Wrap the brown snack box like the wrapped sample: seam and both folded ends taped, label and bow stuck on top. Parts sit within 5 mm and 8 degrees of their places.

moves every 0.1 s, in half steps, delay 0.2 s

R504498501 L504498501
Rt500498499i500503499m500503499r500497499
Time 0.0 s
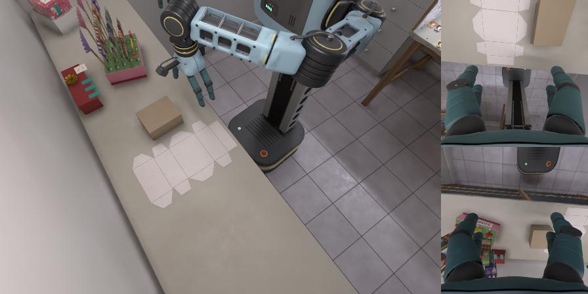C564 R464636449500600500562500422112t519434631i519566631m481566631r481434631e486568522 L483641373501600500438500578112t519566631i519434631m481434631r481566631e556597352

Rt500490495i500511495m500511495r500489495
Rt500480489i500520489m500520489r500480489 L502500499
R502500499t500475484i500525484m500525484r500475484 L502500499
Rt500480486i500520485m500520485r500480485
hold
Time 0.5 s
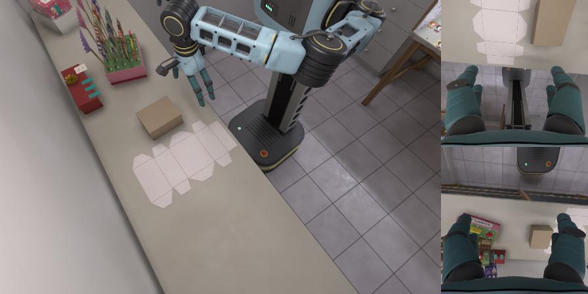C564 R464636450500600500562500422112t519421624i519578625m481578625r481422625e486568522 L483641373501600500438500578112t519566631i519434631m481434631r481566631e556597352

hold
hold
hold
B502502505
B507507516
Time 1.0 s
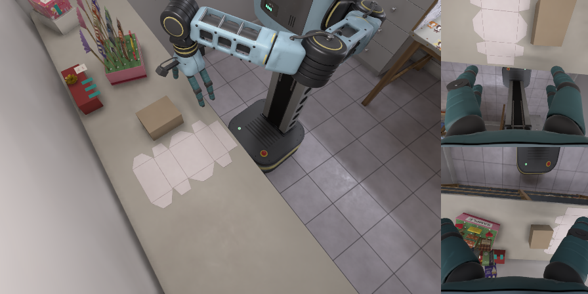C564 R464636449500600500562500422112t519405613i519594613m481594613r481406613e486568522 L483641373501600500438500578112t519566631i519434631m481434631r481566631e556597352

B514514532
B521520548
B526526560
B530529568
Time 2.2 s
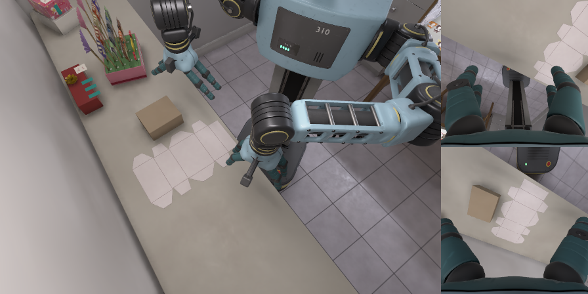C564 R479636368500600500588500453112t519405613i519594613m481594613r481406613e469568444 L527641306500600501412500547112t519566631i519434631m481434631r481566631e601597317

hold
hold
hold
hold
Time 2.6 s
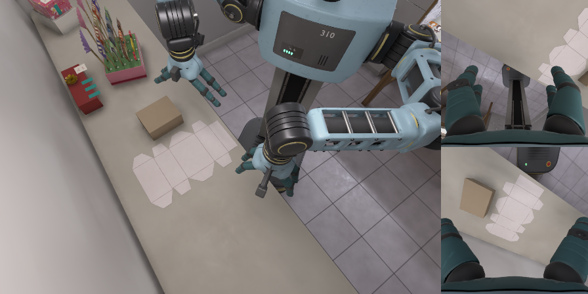C564 R481636365500600500590500455112t519405613i519594613m481594613r481406613e470568440 L530641303500600500411500545112t519566631i519434631m481434631r481566631e605597315

hold
hold
hold
hold
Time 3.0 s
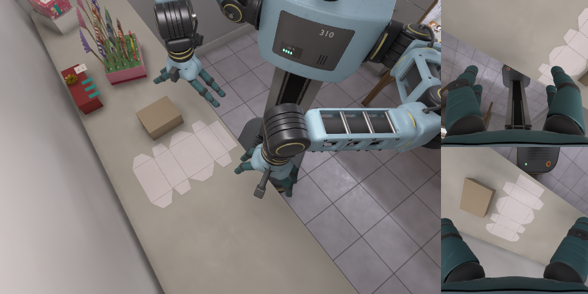C564 R481636364500600500590500455112t519405613i519594613m481594613r481406613e469568439 L530641302501600500410500545112t519566631i519434631m481434631r481566631e605597315

hold
hold
hold
hold
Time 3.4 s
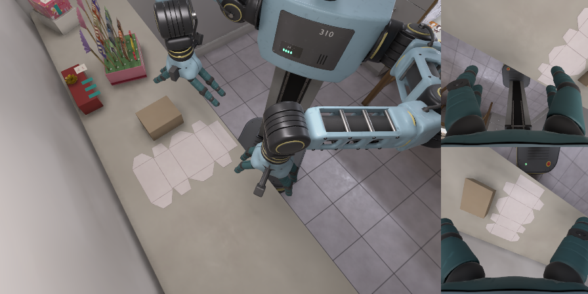C564 R481636365500600500590500455112t519405613i519594613m481594613r481406613e469568439 L530641303501600500411500545112t519566631i519434631m481434631r481566631e605597315

R499498504
R488496507498506501500
R467496511497512503500
R446494521494520505500e499508533
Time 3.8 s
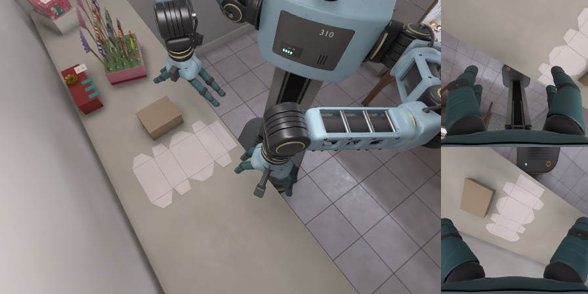C564 R480636365500600500590500455112t519405613i519594613m481594613r481406613e469568439 L530641303501600500411500545112t519566631i519434631m481434631r481566631e605597315

R424494532492526506500e498514548
R405496545490534505500e498522562
R394502556488538505500e497534572
R388512569489542503500e496546578
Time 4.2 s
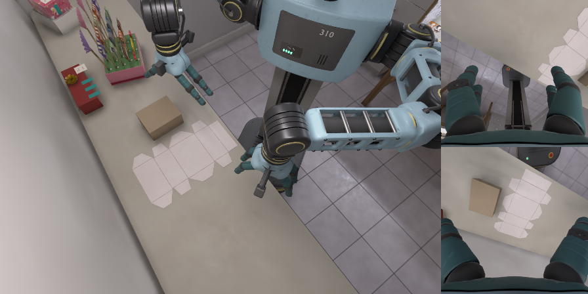C564 R471636368498600497584500446112t519405613i519594613m481594613r481406613e469570445 L530641303501600500411500545112t519566631i519434631m481434631r481566631e605597315

R388526575489544501500e493558579
R395544579490544497500e490570576
R408564577492542493500e486580567
R427582570494536492500e481592555
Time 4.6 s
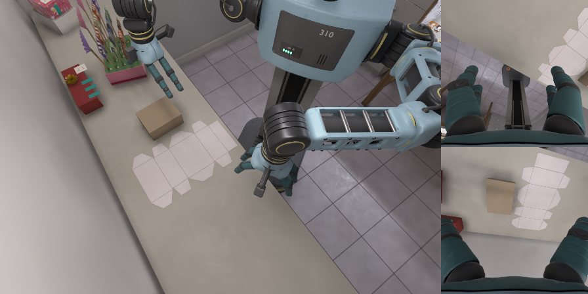C564 R452638378496599490569495428112t519405613i519594613m481594613r481406613e468577458 L530641303501600500411500545112t519566631i519434631m481434631r481566631e605598315

R448598555497530489500e477600541
R468608538501522490500e472604523
R486614519503514489500e469602505
R502612501507506492500e469596493
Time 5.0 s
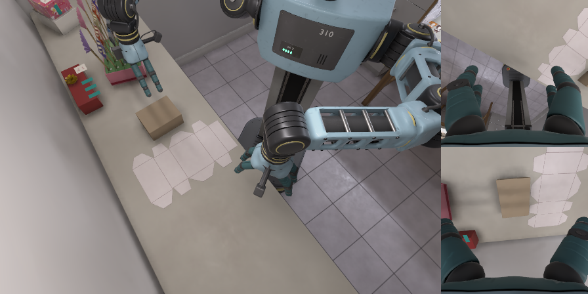C564 R440651389500599486552488416112t519405613i519594613m481594613r481406613e466591468 L530641303501600500411500545112t519566631i519434631m481434631r481566631e605597315

R512606487508498494500e466586473
R519594479511492497500e467572465
R521582473512490502500e470558460
R521568473511488505500e473546457 Le496504501
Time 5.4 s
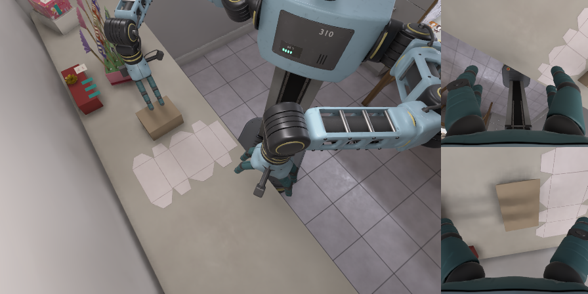C564 R439670389506599489549488414112t519405613i519594613m481594613r481406613e461607469 L530641303501600500411500545112t519566631i519434631m481434631r481566631e605597315

R518554474510488507500e475532457
R513540479510488509500e482520463
R509530484508490509500e485512466
R506522487506492508500e489508474
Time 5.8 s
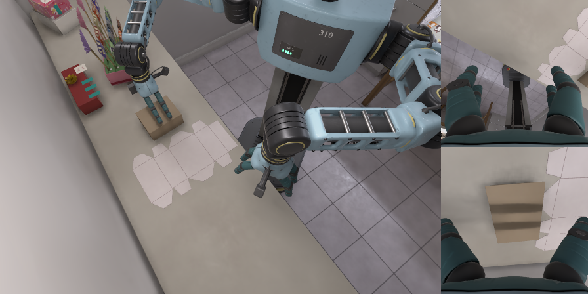C564 R442681385504600496555494416112t519405613i519594613m481594613r481406613e457615462 L530641303501600500411500545112t519566631i519434631m481434631r481566631e605598315

R504514493505494506500e493506481
hold
hold
hold
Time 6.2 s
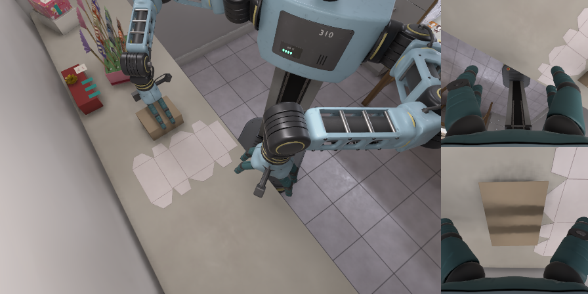C564 R442685383500600500559500419112t519405613i519594613m481594613r481406613e455617458 L530641303501600500411500545112t519566631i519434631m481434631r481566631e605598315

hold
hold
R504496501
R506496502
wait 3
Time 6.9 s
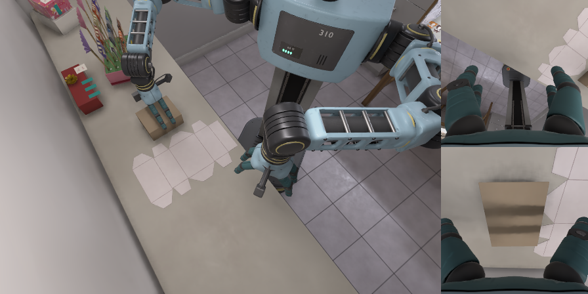C564 R443685383500600500559500419112t519405613i519594613m481594613r481406613e455617458 L530641303501600500411500545112t519566631i519434631m481434631r481566631e605598315

Rt500504503i500496503m500496503r500504503
R502498499t500514508i500487508m500487508r500513508
Rt500513508
Rt500512508i500489506m500489506r500511506
R504498501i500489507m500489507r500511507
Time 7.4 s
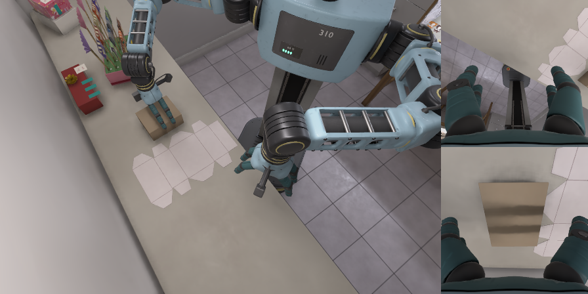C564 R443685383500600500559500419112t519414619i519588618m481588618r481412618e455617458 L530641303501600500411500545112t519566631i519434631m481434631r481566631e605598315

Rt500505503i500495503m500495503r500505503
Rt500506504i500495504m500495504r500505504
Ri500495502m500495502r500505502
Rt500514506i500480508m500480508r500520508
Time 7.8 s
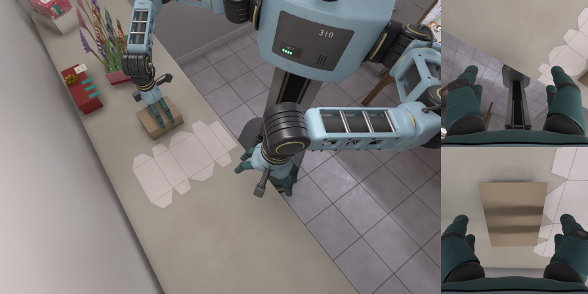C564 R443685383500600500559500419112t519423624i519577624m481577624r481423624e455617458 L530641303501600500411500545112t519566631i519434631m481434631r481566631e605598315

R502506501t500525508i500463510m500463510r500537510
R499530502t500498499i500502500m500502500r500498500
R498554501i500512496m500512496r500488496
R499558502
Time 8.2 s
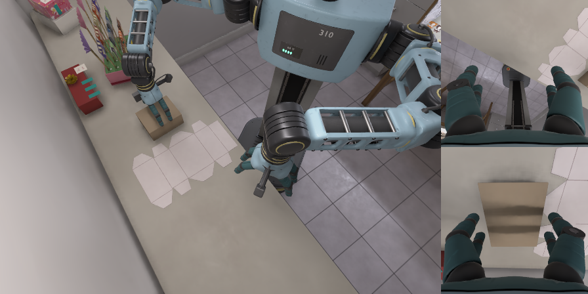C564 R443685383500600500559500419098t519441632i519555633m481555633r481445633e455617458 L530641303501600500411500545112t519566631i519434631m481434631r481566631e605598315

R499546502
hold
hold
hold
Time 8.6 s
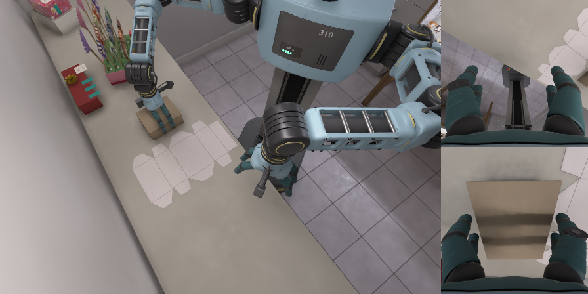C564 R442694383500600500559500419112t519426627i519573628m481573628r481427628e454618456 L530641303501600500411500545112t519566631i519434631m481434631r481566631e605598315

R504500501t500508504i500491504m500491504r500509504
Rt500513504i500487504m500487504r500513504
Ri500487503m500487503r500513503
Ri500501500m500501500r500503501
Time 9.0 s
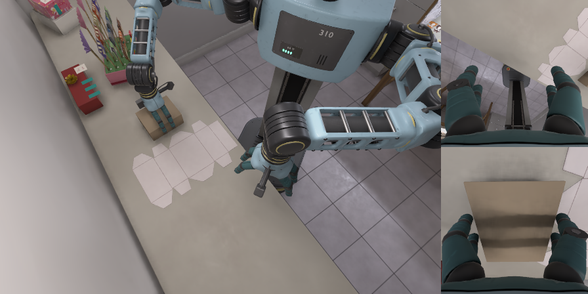C564 R442695383500600500559500419112t519430629i519570629m481570629r481430629e454618456 L530641303501600500411500545112t519566631i519434631m481434631r481566631e605598315

R502498501t500509502i500494503m500494503r500506503
Rt500509503i500491505m500491505r500508504
Ri500488505m500488505
hold
hold
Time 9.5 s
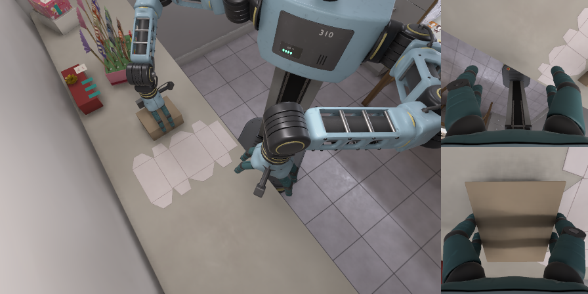C564 R442695383500600500559500419112t519438630i519567630m481567630r481435631e454618456 L530641303501600500411500545112t519566631i519434631m481434631r481566631e605598315

hold
R507478496500482500500
R514454488500464500500
R527436473499446502500
R540428458499434502500t500508502i500488503m500490503r500508503
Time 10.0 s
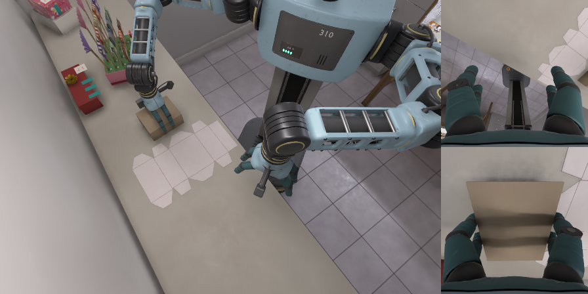C564 R443693383500600500562500422111t519438631i519566631m481565631r481436631e454618456 L530641303501600500411500545112t519566631i519434631m481434631r481566631e604598315

R555430441500424500500t500509502i500487504m500488503r500510503
R566436426500416500500t500510502i500485504m500486504r500511503
R578448415500408500500t500511503i500484505m500485504r500513504
R584460406500404500500t500512503i500482505m500484504r500514504
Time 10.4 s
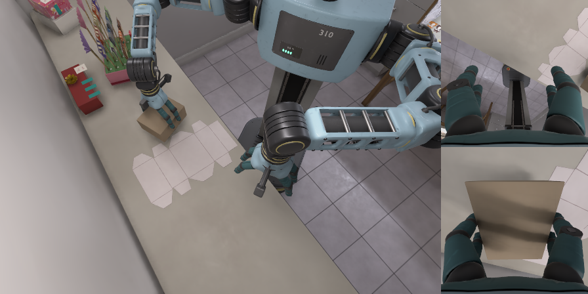C564 R449683375500600500587500450110t519438631i519565631m481564632r481436632e453618453 L530641303501600500411500545112t519566631i519434631m481434631r481566631e605598315

R587474403500404500500t500513503i500481505m500482504r500516504e486512392
R586488407500408500500e494510388
R580506413500414500500
R568522424500422500500i500482504m500484504
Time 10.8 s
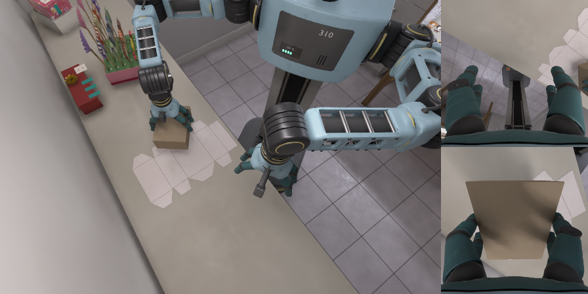C564 R462677360500600500600500502109t519439631i519565632m481564632r481437632e450620438 L530641303501600500411501545112t519566631i519434631m481434631r481566631e605598315

R552542445498430499500
R536550463498440499500
R522542482498460499500
hold
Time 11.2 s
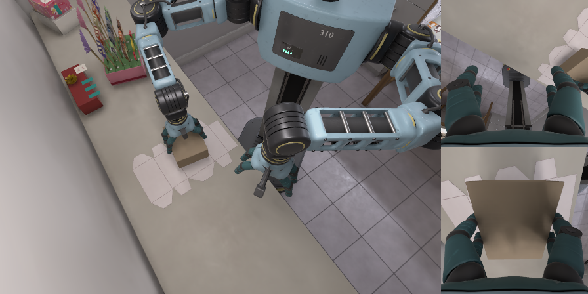C564 R472681348500600501589499545109t519439631i519564631m481564632r481437632e450623422 L530641303501600500411500545112t519566631i519434631m481434631r481566631e605598315

hold
hold
hold
R501518498
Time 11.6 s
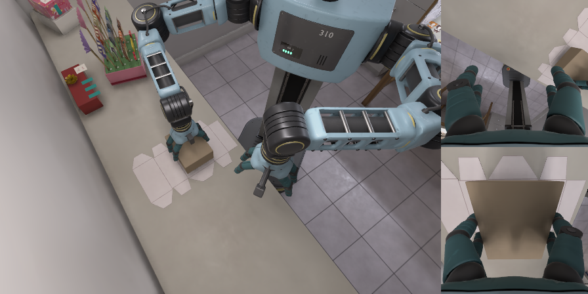C564 R474685346501600500583499556109t519439631i519564631m481564632r481437632e451625419 L530641303501600500411500545112t519566631i519434631m481434631r481566631e605598315

R499538496
R499546496
R501540498
R502526499
R504516501
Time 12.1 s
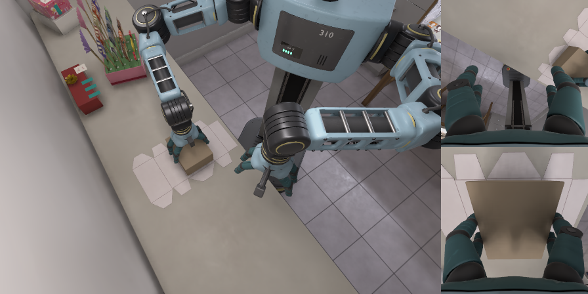C564 R473690345501600500583499556109t519439631i519564631m481564632r481437632e452627418 L530641303501600500411500545112t519566631i519434631m481434631r481566631e605598315

hold
hold
hold
Rt500510502i500487504m500488503r500511503
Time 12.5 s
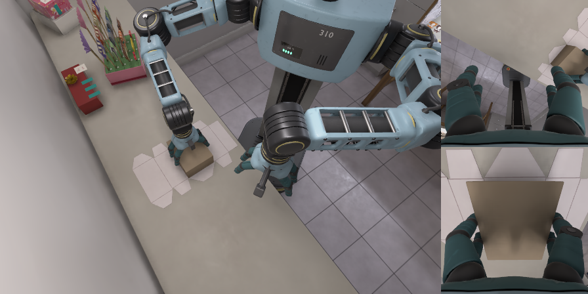C564 R473694345501600500583499556109t519439631i519564631m481564632r481437632e452628418 L530641303501600500411500545112t519566631i519434631m481434631r481566631e605598315

Rt500503501i500496501m500496501r500503501
Rt500499500i500501500m500501500r500499500
Rt500497500i500503499m500503499r500497499
Rt500495500i500504498m500504498r500495498
R502500501t500490497i500508496m500508496r500491495
Rt500490495i500508495m500508495r500490494
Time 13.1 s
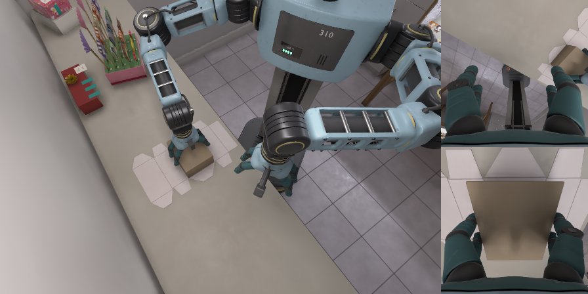C564 R473694345501600500583499556112t519437631i519567630m481567631r481435631e452628418 L530641303501600500411500545112t519566631i519434631m481434631r481566631e605598315

Rt500494497i500503498m500503498r500495497
Rt500499499r500499500
Ri500498501r500502501
R502496501m500499501r500502501
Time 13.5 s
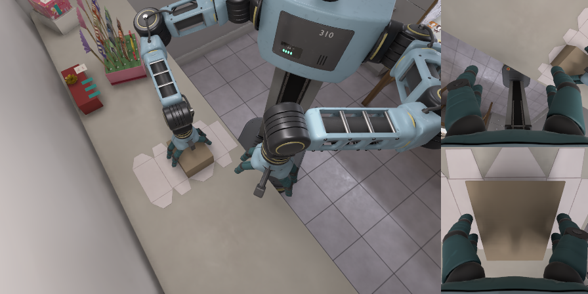C564 R473694345501600500583499556112t519426627i519574627m481573627r481426626e452628418 L530641303501600500411500545112t519566631i519434631m481434631r481566631e605598315

R502484501
R504468501
R504446501
R503432503
R501444502
